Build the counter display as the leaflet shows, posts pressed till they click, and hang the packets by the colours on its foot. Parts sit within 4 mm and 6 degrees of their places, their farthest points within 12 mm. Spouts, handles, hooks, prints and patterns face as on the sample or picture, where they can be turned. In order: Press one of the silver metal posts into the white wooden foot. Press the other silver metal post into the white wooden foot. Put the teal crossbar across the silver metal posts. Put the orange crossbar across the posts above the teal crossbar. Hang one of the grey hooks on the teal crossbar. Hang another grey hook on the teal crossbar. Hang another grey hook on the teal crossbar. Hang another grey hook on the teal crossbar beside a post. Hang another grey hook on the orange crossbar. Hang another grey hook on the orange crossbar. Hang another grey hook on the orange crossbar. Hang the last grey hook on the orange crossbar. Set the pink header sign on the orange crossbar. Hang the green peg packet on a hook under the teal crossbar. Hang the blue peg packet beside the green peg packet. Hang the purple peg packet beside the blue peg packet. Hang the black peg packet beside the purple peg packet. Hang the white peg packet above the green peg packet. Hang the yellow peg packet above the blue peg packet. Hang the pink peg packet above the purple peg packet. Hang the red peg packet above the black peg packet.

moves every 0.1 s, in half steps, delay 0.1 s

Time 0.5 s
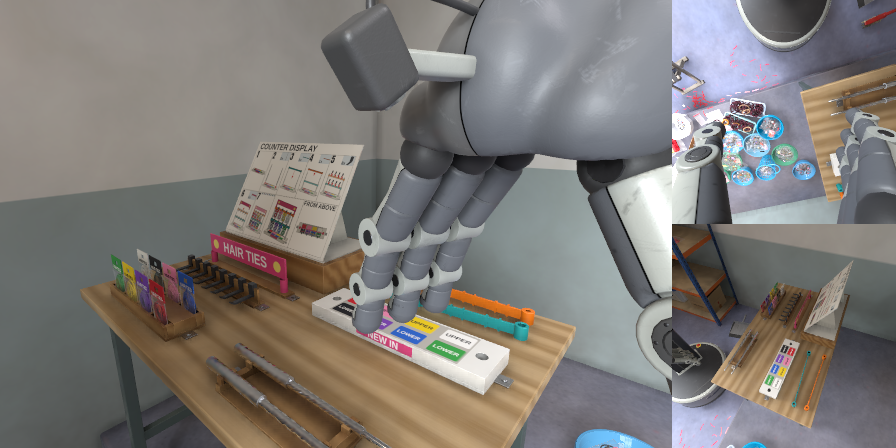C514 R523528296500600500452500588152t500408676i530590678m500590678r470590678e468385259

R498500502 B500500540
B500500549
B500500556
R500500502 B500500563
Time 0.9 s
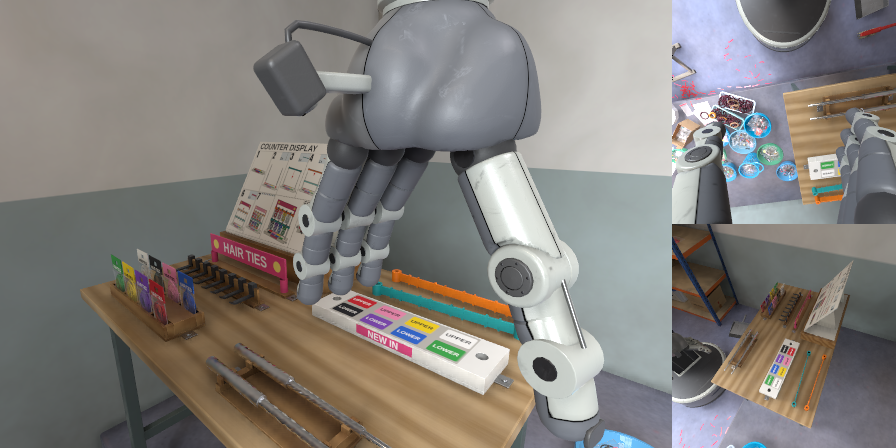C514 R511528311500600500440500580152t500408676i530590678m500590678r470590678e462385267

B500500568
B500500573
B500500577
R498498500 B500500579
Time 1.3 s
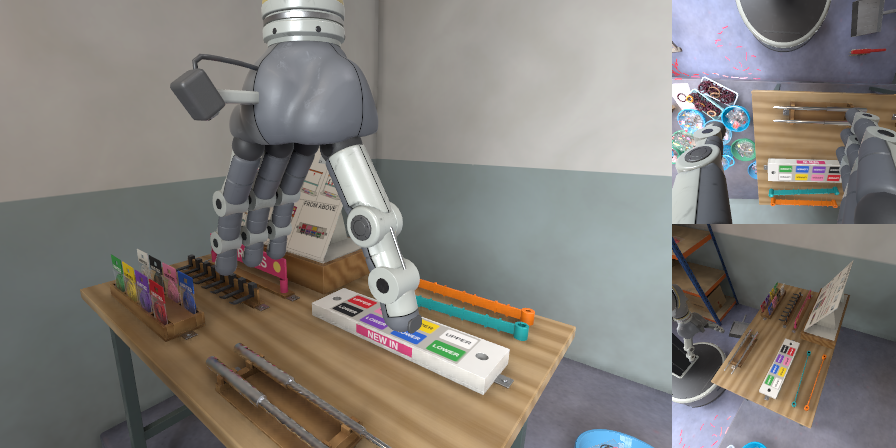C514 R490528332500600500424500565152t500408676i530590678m500590678r470590678e452385278

B500500579
B500500578
B500500577
B500500573
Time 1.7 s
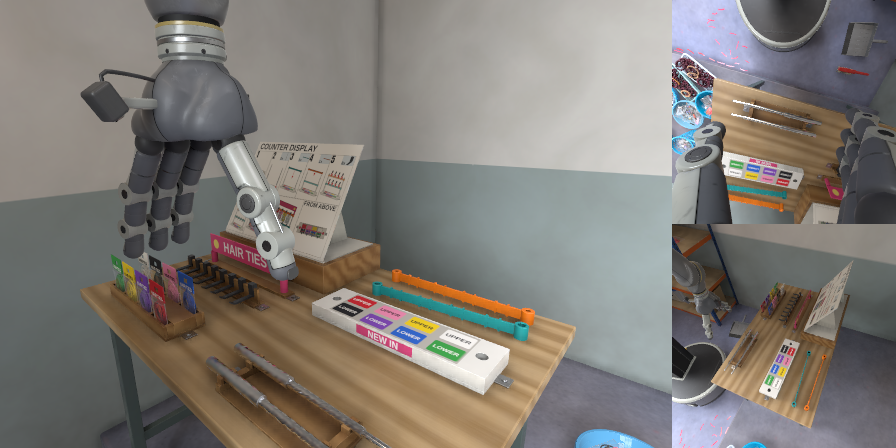C514 R465527346500600500412500547152t500408676i530590678m500590678r470590678e441385284

B500500569
B500500563
R502500498 B500500556
B500500548
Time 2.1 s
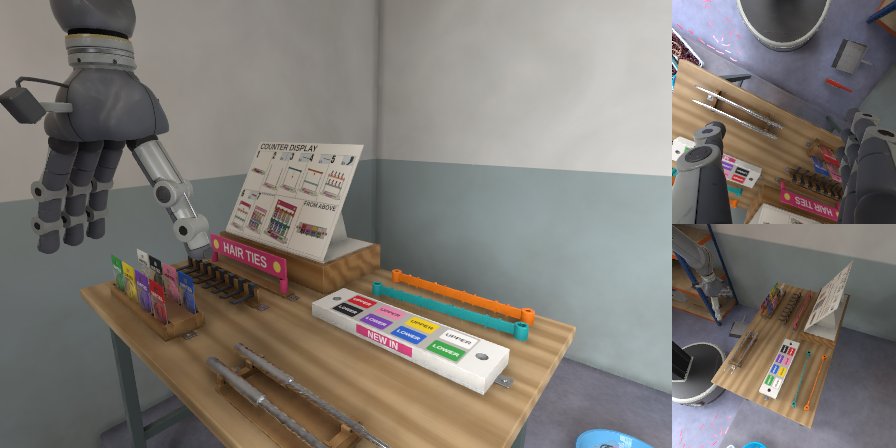C514 R437528355500600500403500526152t500408676i530590678m500590678r470590678e425385290

B500500540
R502500500 B500500531
B500500522
B500500511
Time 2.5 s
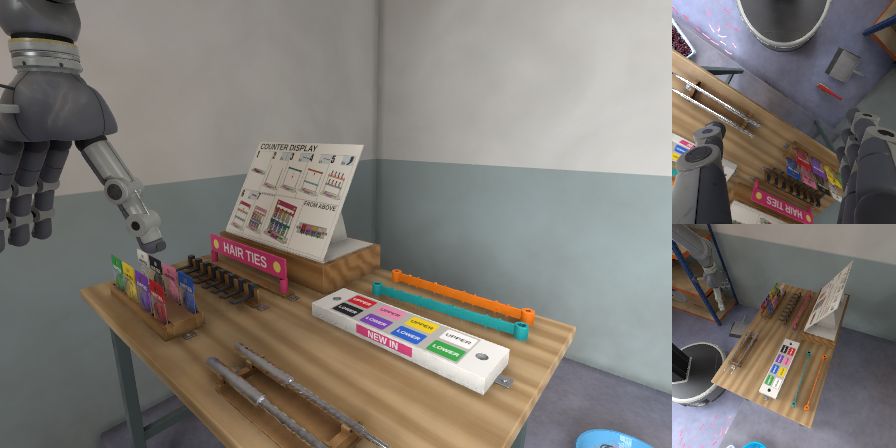C514 R424528358500600500401500516152t500408676i530590678m500590678r470590678e419385292

R502500500 B503500502
B512500497
B526500493
B538500490
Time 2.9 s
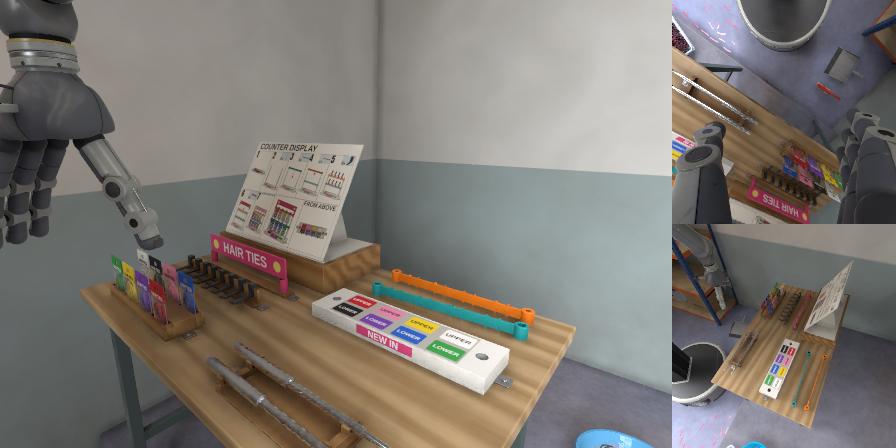C514 R425527362500600500401500517152t500408676i530590678m500590678r470590678e420385297

B548499488
B556499486
R502500500 B560499486
B561499486
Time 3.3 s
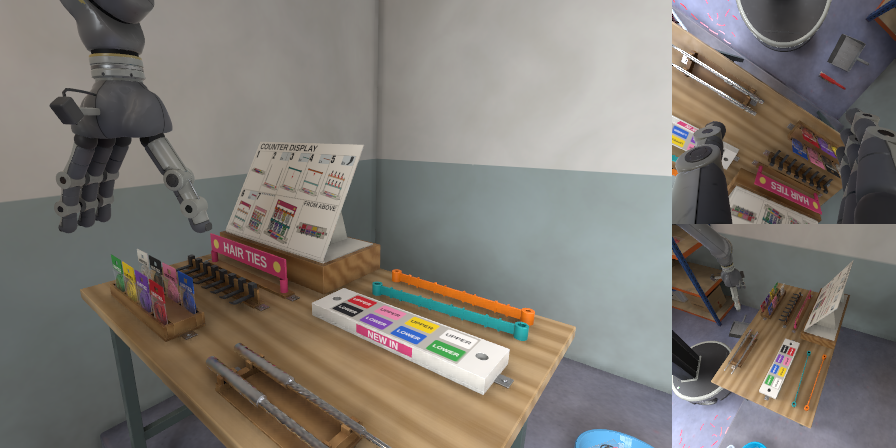C514 R435528385500600500402500521152t500408676i530590678m500590678r470590678e427385320

B560499486
B554499488
B546500490
B535500492
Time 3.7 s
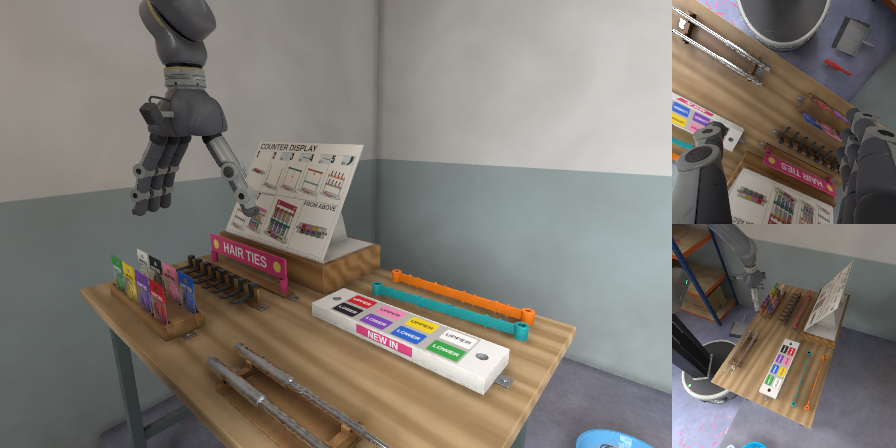C514 R446528408500600500403500524152t500408676i530590678m500590678r470590678e435385342

B523500494
B510500496
hold
hold
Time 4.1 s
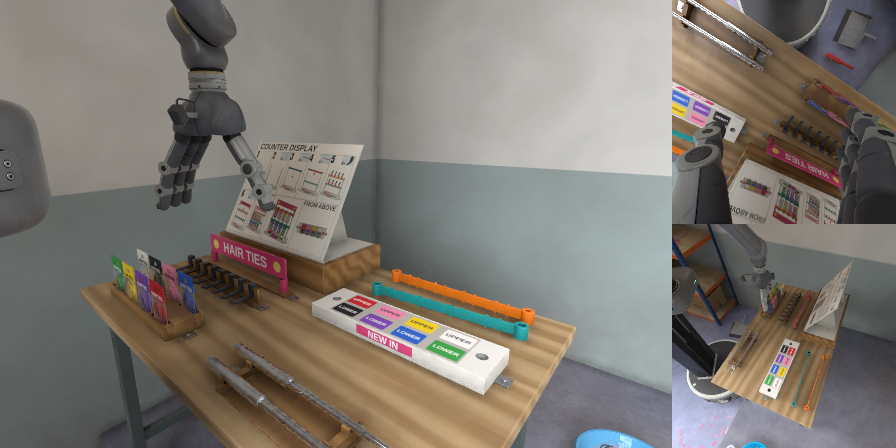C514 R449528413500600500403500526152t500408676i530590678m500590678r470590678e437385348

hold
hold
hold
hold
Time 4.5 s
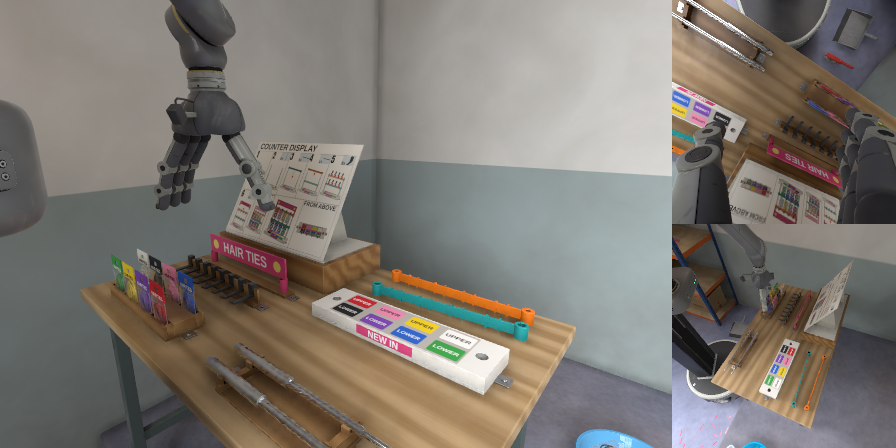C514 R449528413500600500403500526152t500408676i530590678m500590678r470590678e437385348

R505504493500508500500t500503500i500497500m500497500r500497500
R512510485500516500500t500511500i500489500m500489500r500489500
R517514480500520500500t500511500i500488500m500488500r500488500
R519514478500522500500t500510499i500489499m500489499r500489499
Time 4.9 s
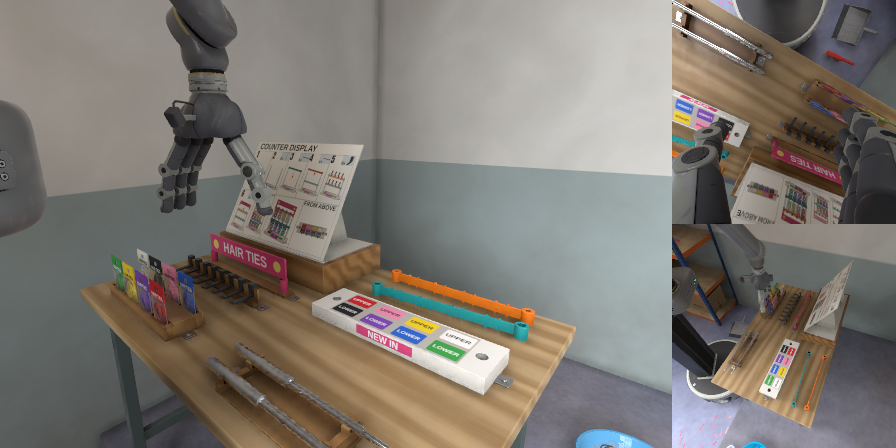C514 R451529410500600500406500535140t500417677i530580679m500580679r470580679e438385348

R519514478500524500500t500508499i500490499m500490499r500490499
R519516478500524500500t500507500i500489500m500489500r500489500
R519516476500524500500t500506500i500488500m500488500r500488500
R517516476500524500500t500507500i500488500m500488500r500488500
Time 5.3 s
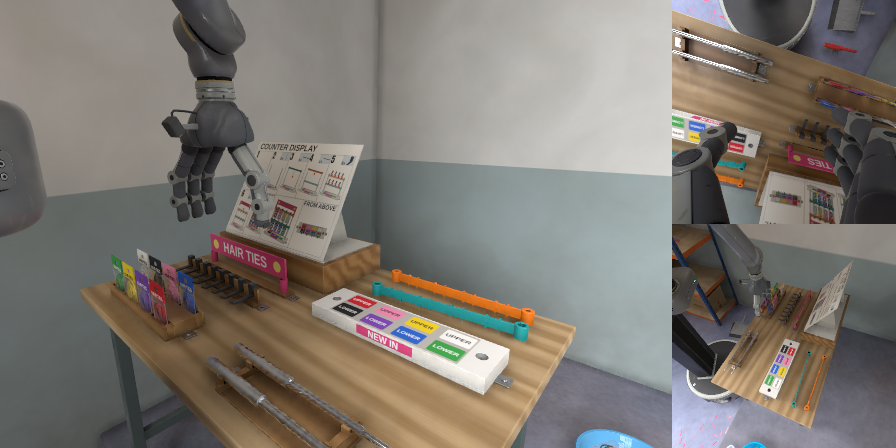C514 R455533405500600500414500552119t500425676i530567678m500567678r470567678e439385348

R519514478500524500500t500508499i500488500m500488500r500488500
R519514476500524500500t500508499i500488500m500488500r500488500
R519514478500522500500t500509499i500488500m500488500r500488500
R519514478500522500500t500510500i500488500m500488500r500488500
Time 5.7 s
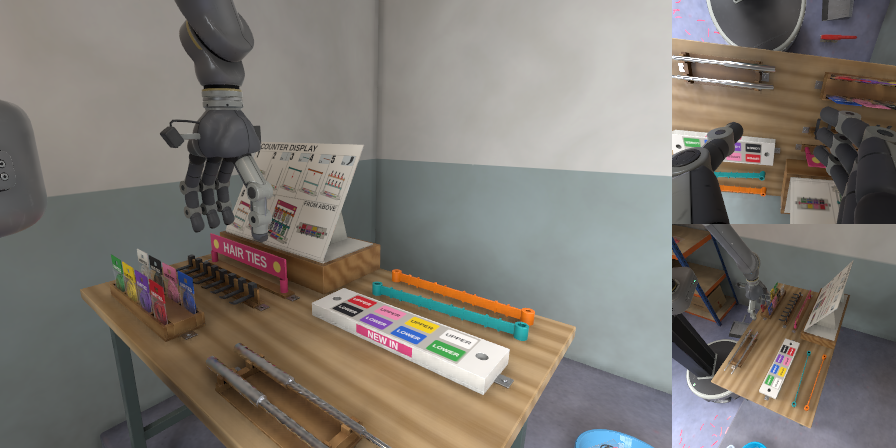C514 R459536401500600500425500566095t500434676i530552678m500552678r470552678e440385348

R519516476500524500500t500511500i500488500m500488500r500488500
R517516476500524500500t500511500i500488500m500488500r500488500
R517514478500524500500t500511500i500488500m500488500r500488500
R519516478500524500500t500511500i500488500m500488500r500488500
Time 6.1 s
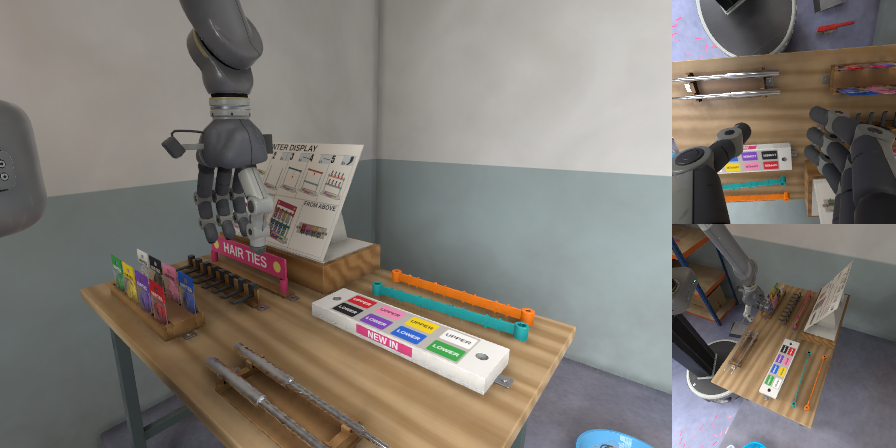C514 R463540395499600500439500579069t500446676i530538678m500538678r470538678e441386349

R519516478500524500500t500512500i500488500m500488500r500488500
R519516478500524500500t500512500i500489500m500489500r500489500
R517514476500522500500t500512500i500495500m500495500r500495500
R517514476500522498500t500512500i500496500m500496500r500496500
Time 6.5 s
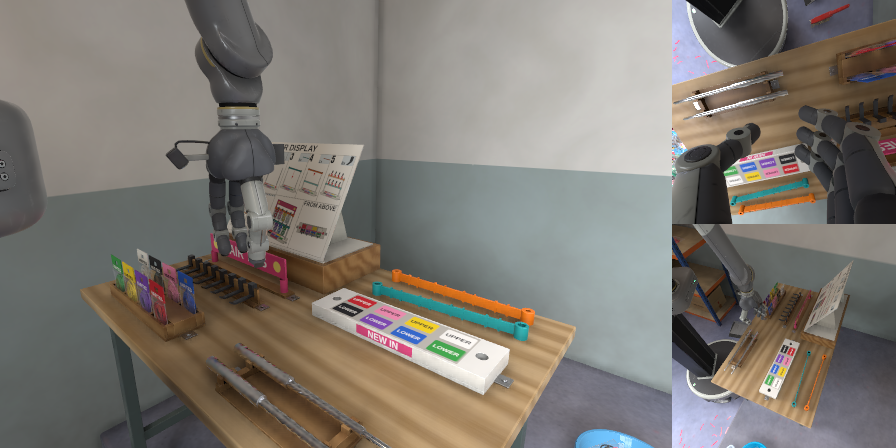C514 R467543390499600500454500589043t500459676i530525678m500525678r470525678e444387350

R519514478500524500500t500512500
R519516478500524500500t500512500i500498500m500498500r500498500
R519516476500524500500t500504499i500496499m500496499r500496499
R517516476500524500500t500515495i500490497m500490497r500490497
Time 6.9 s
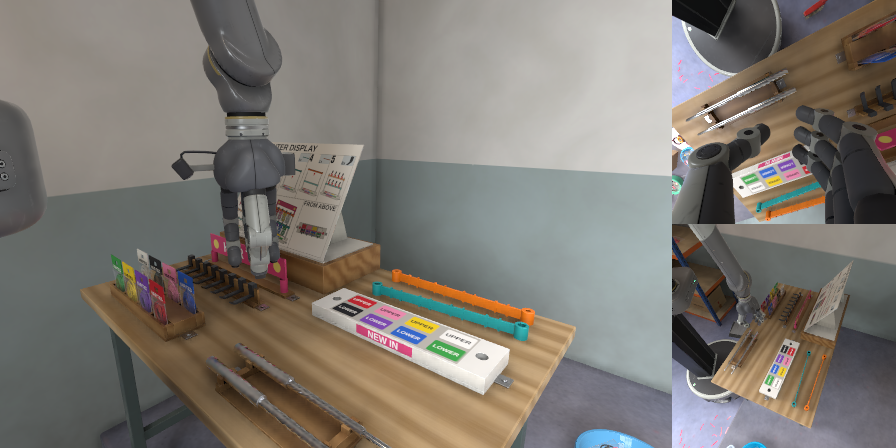C514 R471547385500600500471500596029t500471676i530523678m500523678r470523678e446388351

R519514478500524500500t500503500i500499500m500499500r500499500
R519514478500524500500t500513497i500495499m500495499r500495499
R519514476500524500500t500498503i500505502m500505502r500505502
R519516476500524500500t500497502i500504501m500504501r500504501
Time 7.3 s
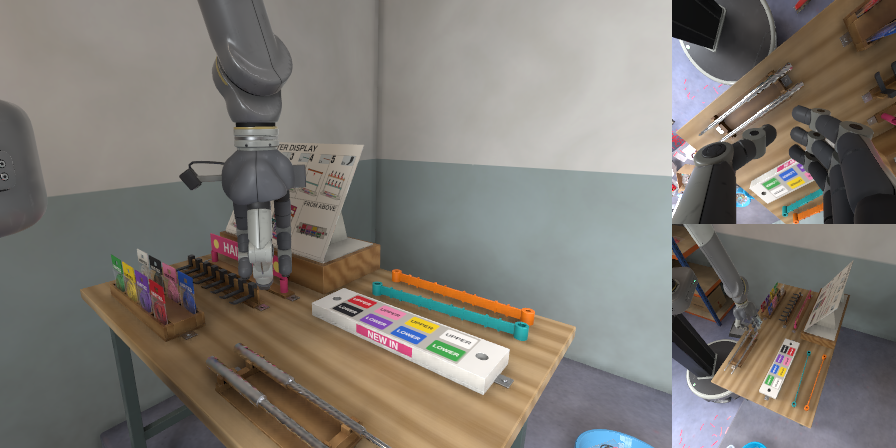C514 R475550380500600500490500599015t500480674i530518677m500518677r470518677e450390351

R519516478500522500500
R517516478498522500500
R519514478500524500500
R517514478500524498500
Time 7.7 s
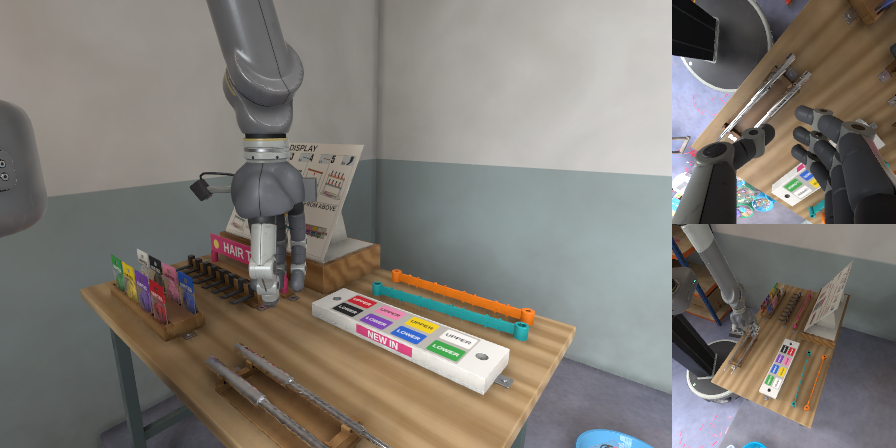C514 R479553376500600500508500600024t500475676i530523678m500523678r470523678e454392352

R519516476500524500500
R517516478500524500500
R519514478500524500500
R517514476500524500500
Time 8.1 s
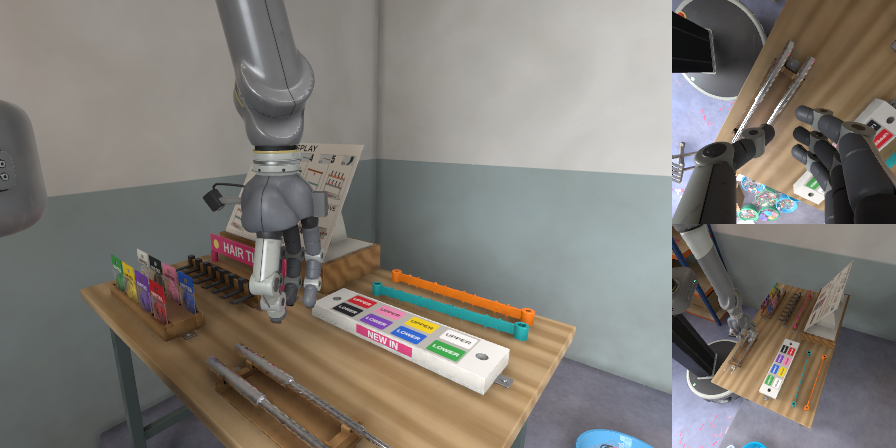C514 R483557371500600500526500597024t500475676i530523678m500523678r470523678e458394352

R517516476500524500500
R519518478500524500500
R517520480500522500500
R514522482500522500500
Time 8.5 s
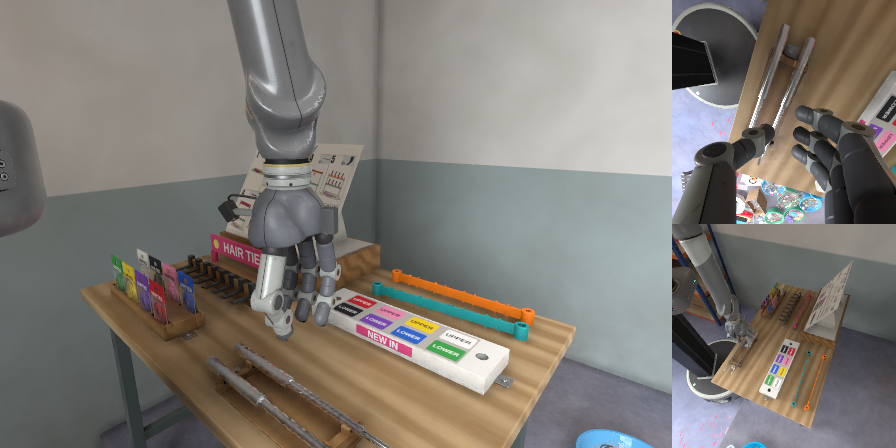C514 R487561366500600500543500590024t500475676i530523678m500523678r470523678e465396352

R514528484500524500500
R512532485500524498500
R510538487500524500500
R507542491500524500500
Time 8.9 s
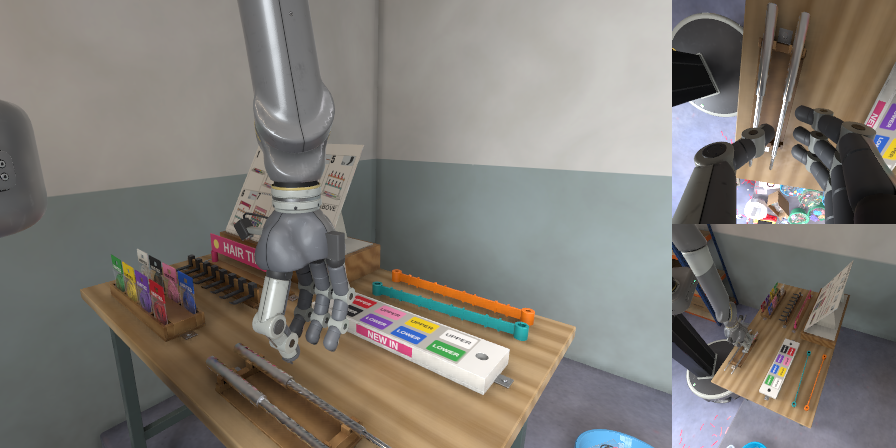C514 R490568362500600500559500581024t500475676i530523678m500523678r470523678e472402353

R504540497500518500500
R500534500500514500500
R500520500
hold
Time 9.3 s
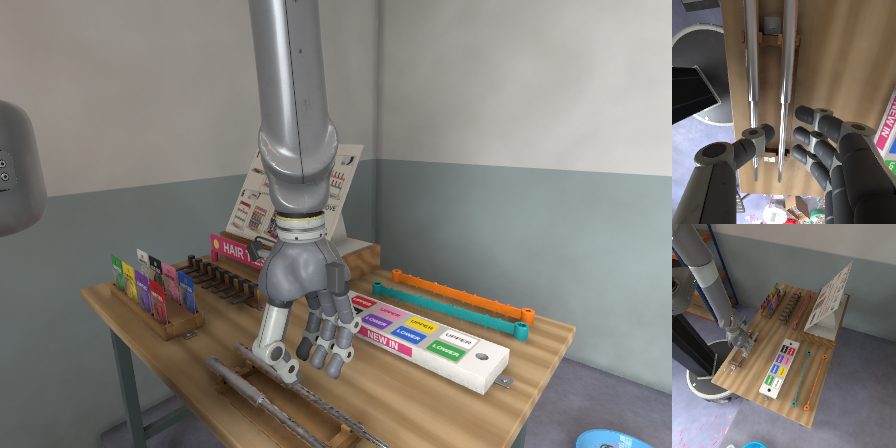C514 R490575362499600500568501574024t500475676i530523678m500523678r470523678e478408354

R500498500
hold
R500502500
R500512500
